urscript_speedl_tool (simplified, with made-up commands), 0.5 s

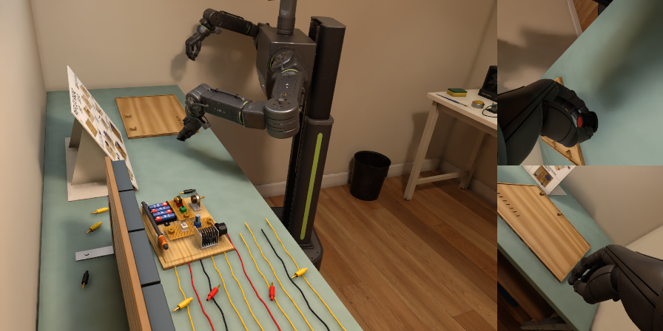R -214 498 1882, 0 100 0, -84 0 -53, 0, tips 13 42 100, 22 42 103, 4 42 105, -8 35 51, -18 34 46. L -182 616 1300, -64 77 2, -40 -31 -86, 16, tips 12 -24 104, 20 -52 105, 4 -53 106, -9 -36 47, -18 -35 43. Base. Camera 679, 4 48 88, 100 -8 0

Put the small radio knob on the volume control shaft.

right: speedl(in_tool([0.000, 0.000, 0.000, 0.00, 0.00, 0.00]), a=5)
right: rq_move(255)
right: set_thumb([0.000, 0.000, 0.000])
right: set_index([0.000, 0.000, 0.000])
right: set_middle([0.000, 0.000, 0.000])
right: set_ring([0.000, 0.000, 0.000])
right: set_little([0.000, 0.000, 0.000])
left: speedl(in_tool([0.204, 0.154, -0.065, -0.28, -0.02, 1.13]), a=5)
left: rq_move(251)
left: set_thumb([0.000, 0.000, 0.000])
left: set_index([0.000, 0.000, 0.000])
left: set_middle([0.000, 0.000, 0.000])
left: set_ring([0.000, 0.000, 0.000])
left: set_little([0.000, 0.000, 0.000])
set_base([0.000, 0.000, 0.000])
